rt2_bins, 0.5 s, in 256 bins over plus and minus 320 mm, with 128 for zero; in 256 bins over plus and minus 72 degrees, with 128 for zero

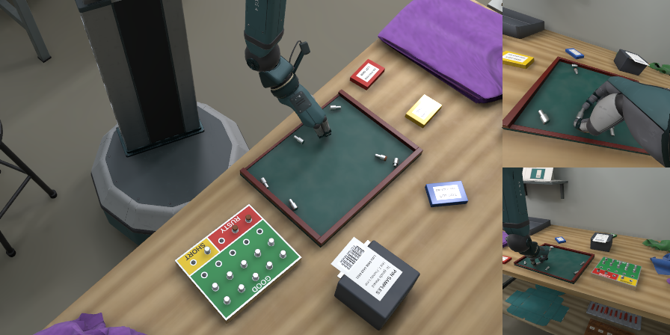R 463 303 23, -4 39 -92, 100 10 0, 13, tips 15 27 124, 15 67 125, 7 44 72. Camera 1164 -145 1133, -50 19 -84, 38 93 -1

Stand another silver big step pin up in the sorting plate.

0 128 127 128 153 130 109 227 128 128 128 128 128 128 128 128 128
